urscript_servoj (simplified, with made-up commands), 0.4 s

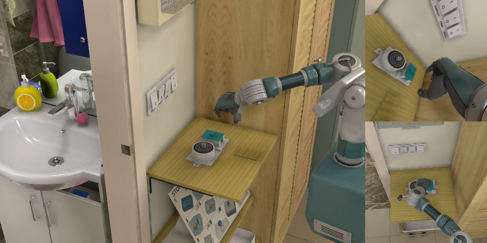R joints 124 59 -121 115 -124 70 -130, 573 -273 160, 13 -40 -91, 99 10 10, 32, tips 15 14 125, 15 79 126, 6 44 74, -10 40 66, -22 40 59. Torso joints 626. Base. Camera -216 1143 1155, 49 -69 -53, -82 -57 -1
servoj([2.1598, 1.0271, -2.1137, 1.9997, -2.1613, 1.2183, -2.2748])
rq_move(170)
set_thumb([0.015, 0.014, 0.125])
set_index([0.015, 0.079, 0.126])
set_middle([0.006, 0.044, 0.074])
set_ring([-0.010, 0.040, 0.066])
set_little([-0.022, 0.040, 0.059])
set_torso([0.626])
set_base([0.000, 0.000, 0.0000])

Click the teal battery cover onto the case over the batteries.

servoj([2.1786, 1.0405, -2.1055, 2.0361, -2.1456, 1.2506, -2.2715])
set_thumb([0.016, 0.014, 0.125])
set_index([0.015, 0.079, 0.125])
set_little([-0.021, 0.039, 0.060])
set_base([0.000, 0.000, 0.0003])
